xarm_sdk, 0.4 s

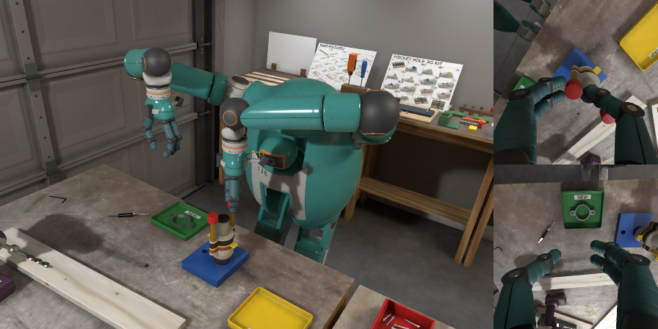R 414 -216 263, 0 -1 -100, -1 100 -1, 41, tips 0 -30 145, 12 29 146, -12 29 146. L 417 31 188, 0 0 -100, 80 61 0, 28, tips 0 23 145, 12 -22 147, -12 -23 146. Base. Camera 1101 511 721, -75 -48 -45, -56 83 4
right.set_servo_cartesian([413.8, -216.5, 263.2, -179.4, 0.1, -179.5])
right.set_gripper_position(278)
right.move_thumb(0.0, -29.7, 145.4)
right.move_index(11.5, 28.6, 146.4)
right.move_middle(-11.5, 28.6, 146.4)
left.set_servo_cartesian([417.0, 31.0, 188.4, -179.8, 0.0, 127.3])
left.set_gripper_position(192)
left.move_thumb(0.0, 23.3, 145.4)
left.move_index(11.5, -21.6, 146.6)
left.move_middle(-11.5, -22.9, 146.3)
base.move(0.0, 0.0, 0.0)

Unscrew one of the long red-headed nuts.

right.set_servo_cartesian([413.8, -216.6, 263.3, -179.4, 0.1, -179.5])
right.set_gripper_position(281)
right.move_thumb(0.0, -30.0, 145.4)
right.move_index(11.5, 29.0, 146.5)
right.move_middle(-11.5, 29.0, 146.5)
left.set_servo_cartesian([417.0, 28.9, 188.1, -179.8, 0.0, 72.8])
left.set_gripper_position(203)
left.move_thumb(0.0, 24.5, 145.4)
left.move_index(11.5, -22.6, 146.5)
left.move_middle(-11.5, -22.4, 146.2)
base.move(-0.1, -0.1, 0.0)
